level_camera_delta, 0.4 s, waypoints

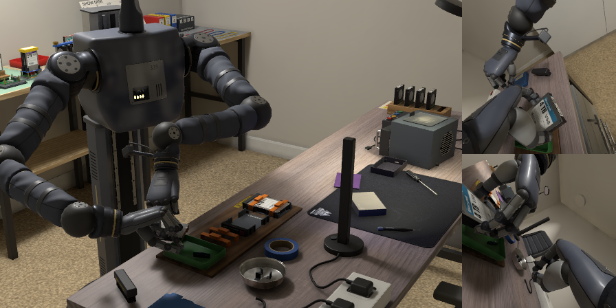R -121 692 1247, 70 70 -14, 67 -58 47, 0, tips 14 37 123, 19 48 125, 6 44 68, -10 41 61, -21 40 55. L -171 725 1398, 12 99 -2, 18 -1 98, 63, tips 15 -9 125, 23 -86 125, 7 -86 125, -10 -43 56, -22 -42 51. Base. Camera 798, 0 36 93, 100 1 0

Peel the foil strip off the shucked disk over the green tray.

R500500500t500503499i499502500m500500500r499500500l500500501 L506507501505500528485t506441477i498532494m499531491r500500500l500500500 B500500500
